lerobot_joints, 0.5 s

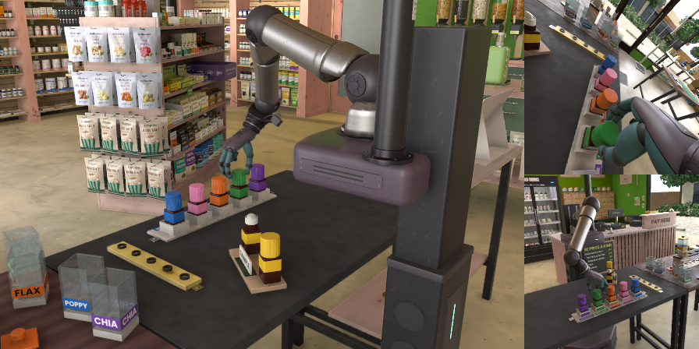R joints 8 72 -33 71 -104 -73 41, 580 -145 114, 1 -1 -100, 33 95 0, 49, tips 15 15 124, 24 79 125, 6 79 125, -10 41 66, -21 39 59. Torso joints 832. Base. Camera -442 946 582, 62 -73 -30, -76 -65 0
{"j1.pos": 8.5, "j2.pos": 72.3, "j3.pos": -32.9, "j4.pos": 71.3, "j5.pos": -104.1, "j6.pos": -73.0, "j7.pos": 40.6, "grip.pos": 51, "thumb_x.pos": 15.4, "thumb_y.pos": 14.8, "thumb_z.pos": 124.4, "index_x.pos": 23.8, "index_y.pos": 78.8, "index_z.pos": 125.4, "middle_x.pos": 6.5, "middle_y.pos": 78.7, "middle_z.pos": 125.4, "ring_x.pos": -10.1, "ring_y.pos": 40.7, "ring_z.pos": 66.3, "little_x.pos": -21.4, "little_y.pos": 38.7, "little_z.pos": 59.4, "t1.pos": 831.6, "forward.pos": 0.0, "left.pos": 0.0, "turn_left.pos": 0.0}

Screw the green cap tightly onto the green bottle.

{"j1.pos": 9.1, "j2.pos": 81.1, "j3.pos": -34.9, "j4.pos": 49.2, "j5.pos": -122.9, "j6.pos": -92.9, "j7.pos": 22.7, "grip.pos": 51, "thumb_x.pos": 15.3, "thumb_y.pos": 15.1, "thumb_z.pos": 124.4, "index_x.pos": 23.7, "index_y.pos": 79.2, "index_z.pos": 125.4, "middle_x.pos": 6.5, "middle_y.pos": 78.6, "middle_z.pos": 125.4, "ring_x.pos": -10.1, "ring_y.pos": 40.7, "ring_z.pos": 65.8, "little_x.pos": -21.1, "little_y.pos": 38.6, "little_z.pos": 59.3, "t1.pos": 831.7, "forward.pos": -0.2, "left.pos": 0.0, "turn_left.pos": 0.0}
